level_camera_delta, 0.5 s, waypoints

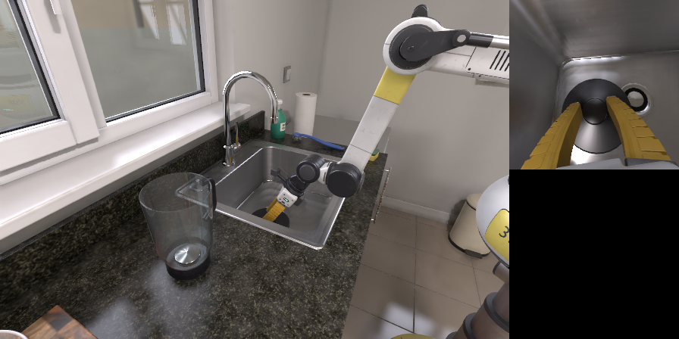R 48 603 723, -47 86 18, 35 0 94, 48. Camera 1407, 0 49 87, 100 0 0

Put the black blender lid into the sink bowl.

R500528500500500500491
